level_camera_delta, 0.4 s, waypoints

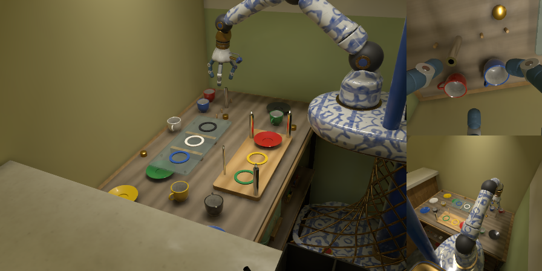R 33 658 1526, -10 99 7, -93 -6 -35, 80, tips 0 -48 147, 41 24 146, -41 24 147. Base. Camera 839, -4 53 85, 100 7 0

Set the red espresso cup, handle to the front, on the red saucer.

R449554597501522506501t500500500i500500500m499500500 B500500500
